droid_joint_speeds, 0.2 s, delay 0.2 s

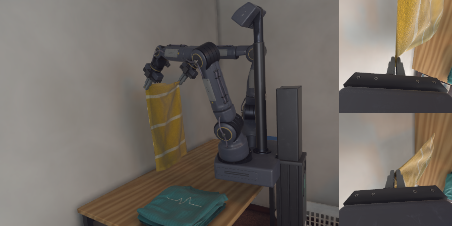R joints -103 32 -100 91 13 52 99, 485 -110 1342, 68 6 -73, -73 13 -67, 5. L joints -1 7 24 84 -32 57 -75, 535 169 1340, 66 -12 -74, -73 13 -67, 3. Torso joints 594. Base. Camera -364 1318 1404, 55 -82 -15, -84 -54 -8

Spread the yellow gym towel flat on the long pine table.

[0.00, 0.00, 0.00, 0.00, 0.00, 0.00, 0.00, 0.94, 0.01, 0.00, 0.00, 0.00, 0.01, 0.00, -0.01, 0.99, 0.000, -0.015, -0.243, -0.11]
